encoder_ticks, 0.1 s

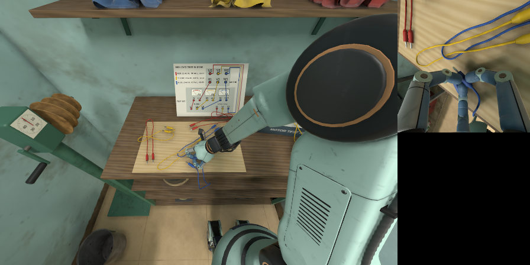R joints -18 17 134 79 26 43, 339 235 927, 11 51 -85, -16 -84 -52, 9, tips 0 -12 130, 12 5 132, -12 5 132. Torso joints 279. Base. Camera 47 210 1521, 60 -1 -80, -1 -100 0
1847,2247,3569,2950,2338,2542,9,0,-12,130,12,5,132,-12,5,132,279,0,0,2048

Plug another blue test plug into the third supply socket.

1845,2209,3565,2866,2348,2637,0,0,-11,130,5,3,128,-5,4,128,279,0,0,2048
